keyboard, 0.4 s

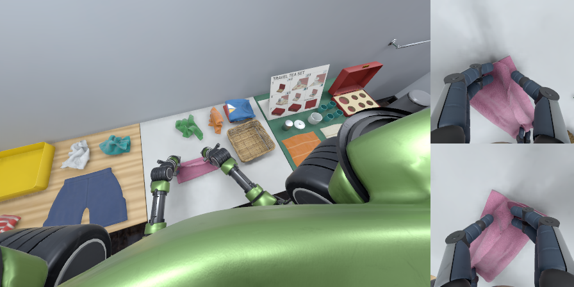R -39 870 315, -4 99 13, 80 11 -59, 29, tips 0 -24 145, 12 22 146, -12 23 146. L -231 870 262, -4 99 13, 24 -12 96, 30, tips 0 24 145, 12 -23 146, -12 -22 146. Base. Camera 1682, 0 90 44, 100 0 0

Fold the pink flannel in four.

R> a4 f1 w10 x1 middle 0 -1 0 L> f1 w10 x2
